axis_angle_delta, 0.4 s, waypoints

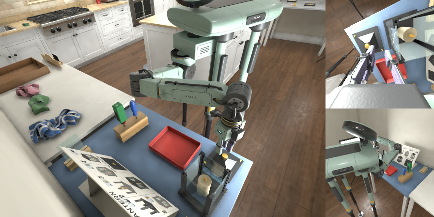R 360 470 953, 0 0 -100, 100 0 0, 26. Base. Camera 714 711 1505, -32 -68 -66, -87 48 -7

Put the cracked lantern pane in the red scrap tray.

position: 5.2 1.9 1.8; rotation: 0.00 -0.01 1.00 16.9
base: 0.0 0.0 0.0
